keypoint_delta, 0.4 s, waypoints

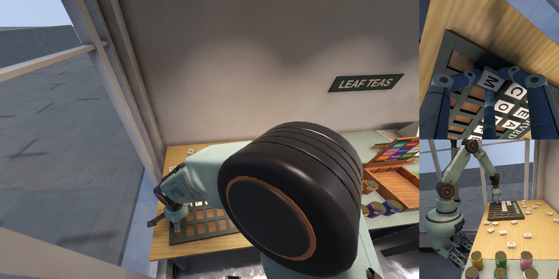R -129 633 220, -6 100 4, -13 -5 99, 31, tips 0 -22 146, 22 12 146, -20 12 146. Base. Camera 671, 0 66 75, 100 0 0

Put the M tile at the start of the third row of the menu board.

R500496500502501491498500509t500495500i503502500m496502500 B500500500
